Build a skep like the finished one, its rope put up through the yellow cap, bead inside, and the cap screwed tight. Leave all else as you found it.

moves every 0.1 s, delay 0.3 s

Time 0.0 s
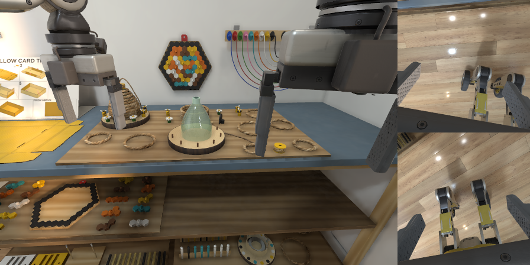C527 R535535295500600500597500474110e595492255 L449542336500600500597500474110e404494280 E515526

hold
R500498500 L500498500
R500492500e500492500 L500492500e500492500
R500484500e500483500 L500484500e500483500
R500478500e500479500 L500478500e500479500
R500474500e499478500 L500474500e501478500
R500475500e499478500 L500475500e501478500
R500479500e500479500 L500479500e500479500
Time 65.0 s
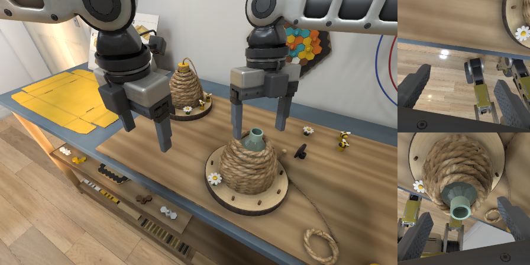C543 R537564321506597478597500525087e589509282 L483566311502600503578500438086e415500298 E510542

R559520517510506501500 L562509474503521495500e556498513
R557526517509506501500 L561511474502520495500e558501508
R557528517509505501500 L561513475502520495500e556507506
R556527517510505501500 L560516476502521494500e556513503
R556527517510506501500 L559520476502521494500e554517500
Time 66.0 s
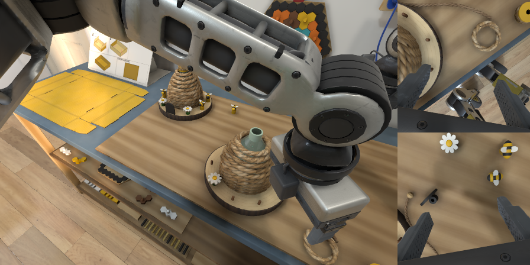C543 R599584338499599512600500503087e617524262 L547582282522597503512500401086e473508305 E510542

R503501501 L503502500
hold
L500500500500500500500
R500502501500500500462 L501502500
R500511502500502500500 L504513500
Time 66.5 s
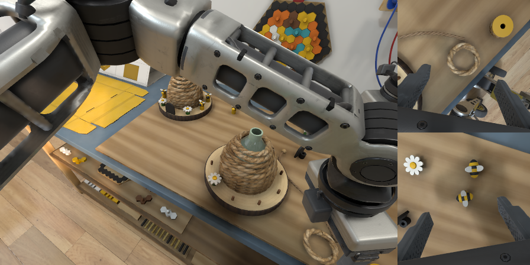C543 R608588341500598517600500500087e619526260 L556587279526597500501500400086e479512304 E510542

R500520503500503500500 L507525501
R500525504500503500500 L508531501
R500524504 L508530500
R500521503 L507526500e513513496
R500517503 L506520500
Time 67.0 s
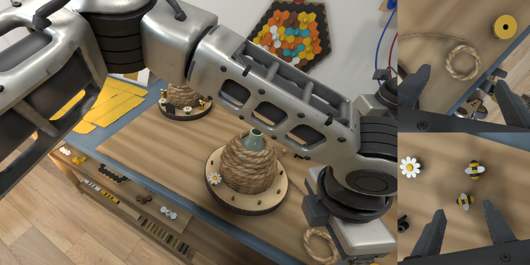C543 R608594342500598517600500497049e618529262 L559595279526597500500500400086e483517304 E510542

R500510502 L503511500
hold
hold
L500500500
R500500500500500500472 L500500500500500500470
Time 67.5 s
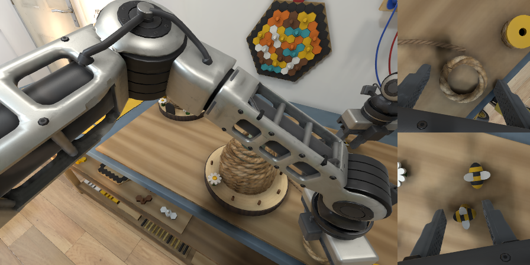C543 R608603343500598517600500496049e617533264 L561605279526597500501500400086e486522303 E510542

hold
hold
R500500500
R500497500 L500499500
R500486500500500500492 L500492500500500500493
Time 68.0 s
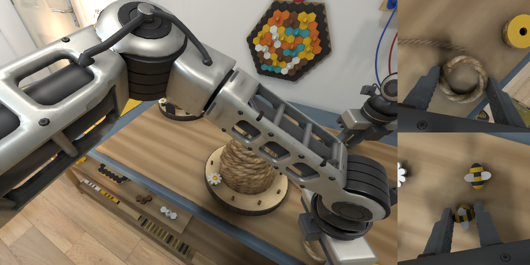C543 R608603344500598517600500496028e617533264 L561606279526597500501500400063e486522303 E510542

R496475498500497500500 L500484500
R479473490500483500500e504485493 L497477500
R460477482500469500500 L492473500
R446486476500459500500 L481472499
R440493473499454500500 L472473498
R438496471499452500500e498497502 L466475498e469477506
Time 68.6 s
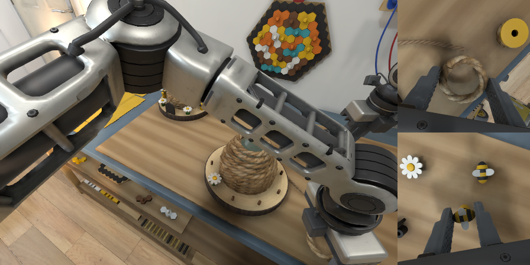C543 R604594342498598518600500507028e618528262 L561599279526597500501500400063e485519303 E510542

R439497471500452500500e495496507 L464478498e467478504
R442497472500454501500e492497511 L467481498
R447497474499458501500 L473485498
R459497480499467500500 L480489498
R472499486500478500500 L487493499
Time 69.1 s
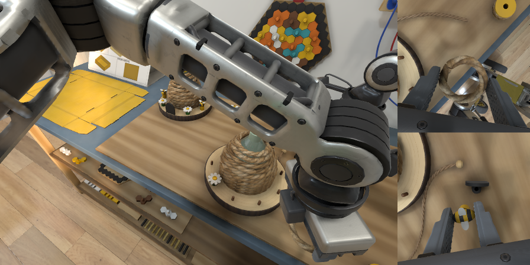C543 R572589327487599511560499580028e618526261 L546585278526596500501500400063e470507306 E510542

R486500494500489501500 L493496500
L498499500
R501500500
R501500500500500500500
hold
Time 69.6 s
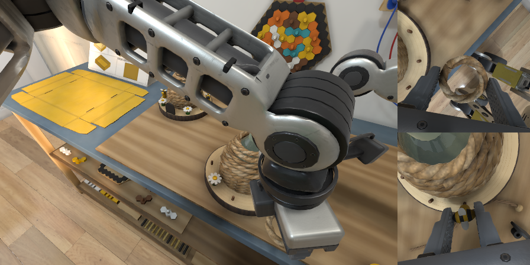C543 R553588318483598502510500600028e614526267 L536579277526597500501500400063e460503307 E510542

R500501500
R500507499500501500500
R500513499500502500500
R500512500
R500509500
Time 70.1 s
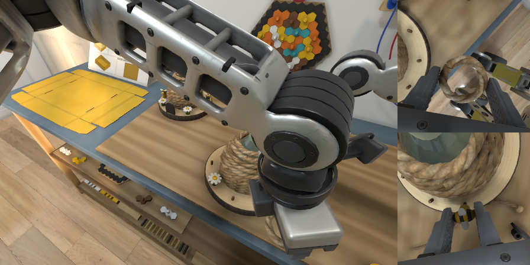C543 R553589318483598502510500599028e614526267 L536579277526597500501500400063e460503307 E510542

R500508500
R500507500
hold
hold
hold
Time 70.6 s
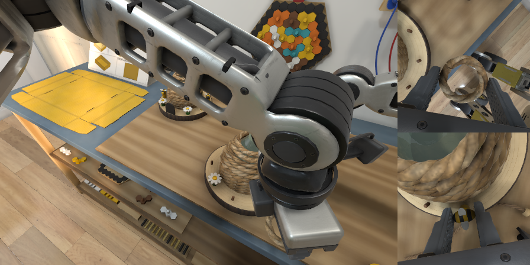C543 R553595317483598502511500599028e614528267 L536579277526597500501500400063e460503307 E510542

R500504500
R500508500
R500506500
R500502500
hold
hold
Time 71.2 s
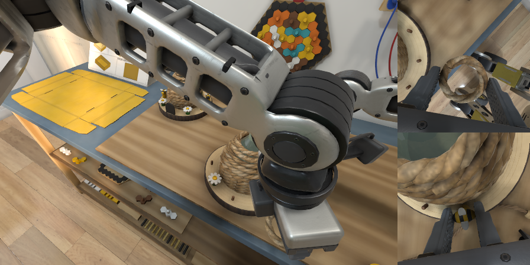C543 R553597317483598502511500599028e614530268 L536579277526597500501500400063e460503307 E510542

R500500500500500500510
hold
hold
hold
R501494500 L500497504
R503482500e502488496 L499491510
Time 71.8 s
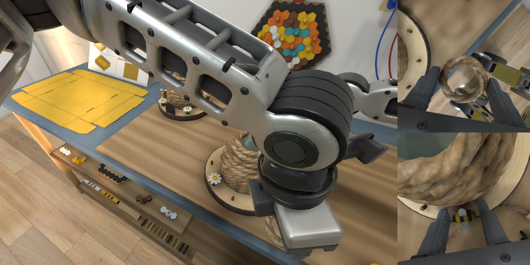C543 R553597317483598502511500599038e614530268 L536579277526597500501500400063e460503307 E510542

R510473504500504500500 L498483518
R519470511500511500500 L497476526
R529478525500522500500 L498473533
R536493541500535500500 L497471538
R541504550500543500500 L496475543e485500501
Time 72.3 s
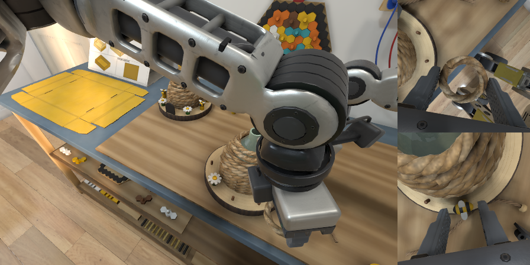C543 R555590318483598502514500599038e615526266 L535575282526597500501500400063e457503308 E510542

R542508553500546500500 L496482547e488503502
R542508552500545499500 L496491546e492507503
R540507549500542499500 L496498542e496509504
R533506540500536499500 L497501534e498508503
R524505529501526499500 L498502524e500506502
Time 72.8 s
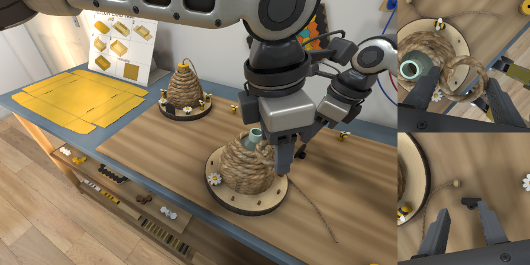C543 R575586340487598512572501570038e613526268 L534562303526597500501500400063e448504309 E510542

R514503518501515500500 L499502514
R505501508501506500500
L500500501
hold
hold
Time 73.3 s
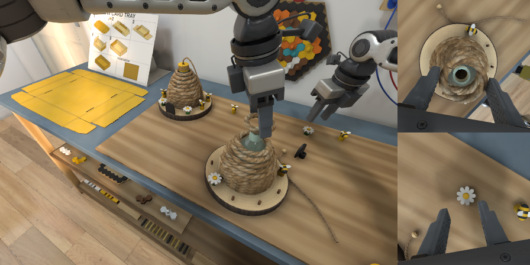C543 R591589359496599517598501519038e603528278 L532561320526597500501500400063e446508310 E510542

R500511501500500500513 L501508499
R500522502 L501516499
R499526503 L501519500
R499523504e494509505 L500517500
R499520503 L500515499
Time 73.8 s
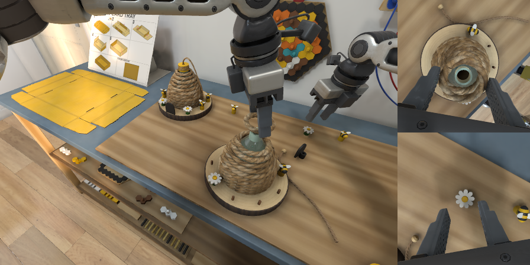C543 R591591359497598517598500518051e603529279 L532563320526597500501500400063e447508310 E510542

R499517503 L500512500
R500511502 L500507500
hold
hold
hold
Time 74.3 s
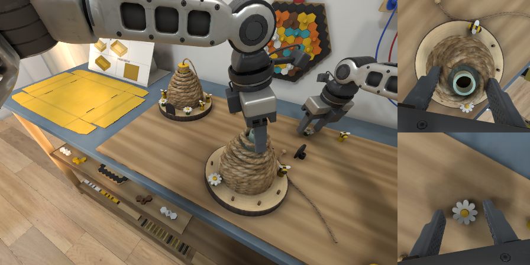C543 R591603361496598517598500518051e600536281 L532572320526597500501500400063e447513312 E510542

R500500500500500500472 L500499500500500500511
hold
L500500500
hold
R500498499 L500499500
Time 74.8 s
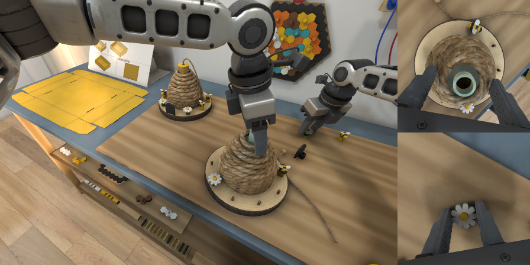C543 R590604361496598517598500518031e600536281 L532572320526597500501500400074e447513312 E510542

R500488499500500500492 L500491500
R500478500 L500482500
R500474501 L500479500
R500478500 L500481500
R500487500 L500489500e500493497
R500496500 Le500496498
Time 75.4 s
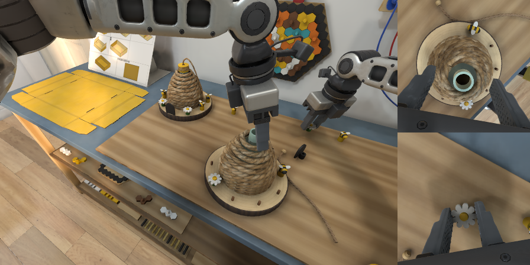C543 R590598361497598517598500518031e600534281 L532567320526597500501500400074e447512312 E510542

hold
hold
B500500499
B500500493
B500500483
B500500471
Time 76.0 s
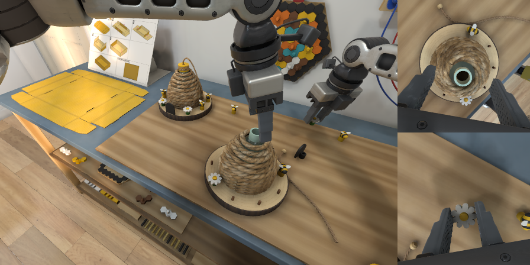C543 R590593361496598517598500518031e601531280 L532563320526597500501500400074e447508310 E510542

R502500499 L501500499 B500500459
B500500449
B500500440
L501500500 B500500433
R501500499 B500500428
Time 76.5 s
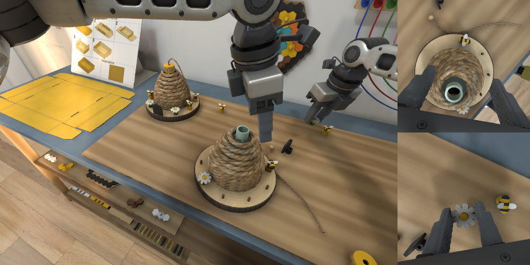C543 R591593361497598517598500518031e601531280 L532563320526597500501500400074e447509310 E510542

L501500500500501500500 B500500426
B500500425
B500500426
B500500429
B500500435
